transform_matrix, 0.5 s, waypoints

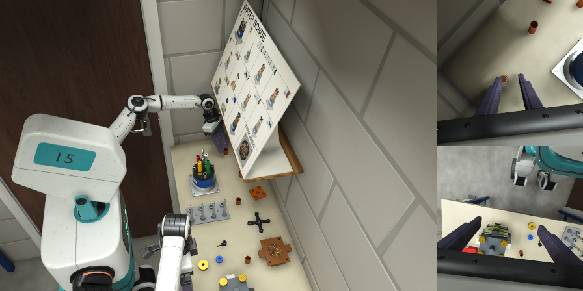R 295 -195 262, 0 0 -100, 0 100 0, 128. L 594 460 59, 24 -23 -94, -66 -75 1, 38. Base. Camera 280 -642 1254, 18 67 -72, 97 -25 1
right matrix: -1.000 -0.001 0.001 0.295 -0.001 1.000 0.001 -0.195 -0.001 0.001 -1.000 0.262; gripper: 0.128
left matrix: 0.711 -0.660 0.242 0.594 -0.621 -0.751 -0.226 0.460 0.330 0.010 -0.944 0.059; gripper: 0.038
base: 0.000 0.000 0.000

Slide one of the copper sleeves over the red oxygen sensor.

right matrix: -1.000 0.000 0.000 0.295 0.000 1.000 0.001 -0.195 0.000 0.001 -1.000 0.262
left matrix: 0.747 -0.606 0.273 0.608 -0.568 -0.795 -0.212 0.471 0.345 0.003 -0.938 0.055
